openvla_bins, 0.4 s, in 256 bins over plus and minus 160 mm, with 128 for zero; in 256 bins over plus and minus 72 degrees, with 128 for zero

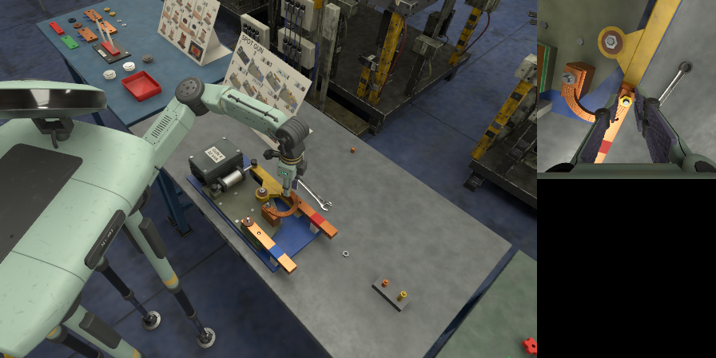R 66 28 1123, 1 62 79, 43 -71 55, 25. Base. Camera 1005, 0 -62 -79

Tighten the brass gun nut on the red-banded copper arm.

128 129 127 128 73 58 54 128 128 128
